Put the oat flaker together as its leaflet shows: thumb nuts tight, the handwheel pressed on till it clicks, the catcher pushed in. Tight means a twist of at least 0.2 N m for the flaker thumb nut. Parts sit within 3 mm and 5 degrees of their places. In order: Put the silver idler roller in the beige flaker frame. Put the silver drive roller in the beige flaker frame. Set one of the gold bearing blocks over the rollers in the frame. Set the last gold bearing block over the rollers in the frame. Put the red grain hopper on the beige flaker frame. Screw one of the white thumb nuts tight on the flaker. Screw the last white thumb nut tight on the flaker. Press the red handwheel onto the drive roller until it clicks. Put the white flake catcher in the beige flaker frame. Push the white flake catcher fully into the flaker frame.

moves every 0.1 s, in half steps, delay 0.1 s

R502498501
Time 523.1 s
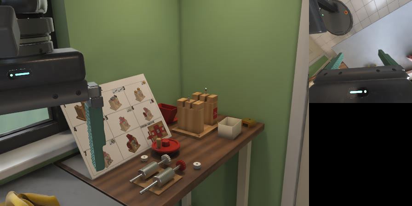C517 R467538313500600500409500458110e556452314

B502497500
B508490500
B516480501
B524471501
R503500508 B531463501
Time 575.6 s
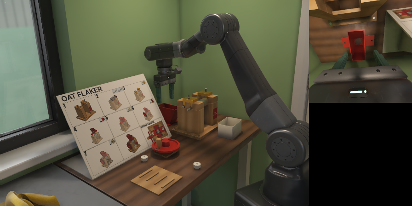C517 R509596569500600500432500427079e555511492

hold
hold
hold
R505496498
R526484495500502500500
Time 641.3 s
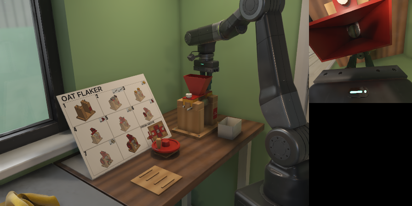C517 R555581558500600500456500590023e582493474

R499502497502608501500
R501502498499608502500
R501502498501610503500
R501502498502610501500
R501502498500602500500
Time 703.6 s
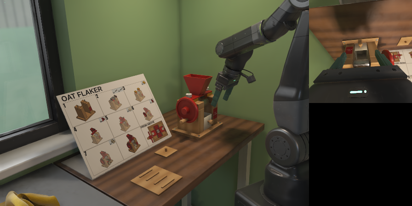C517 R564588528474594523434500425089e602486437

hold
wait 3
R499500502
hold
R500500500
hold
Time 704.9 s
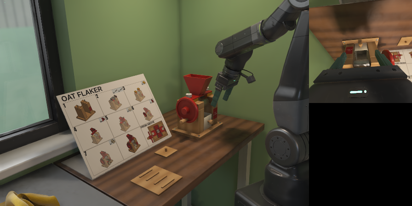C517 R564588528474594523434500425089e601486437

hold
hold
hold
hold
hold
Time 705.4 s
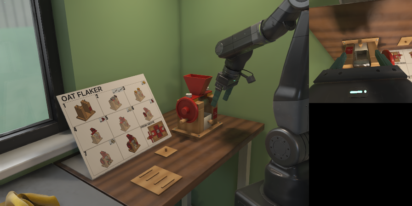C517 R564588528474594523434500425089e601486437

done
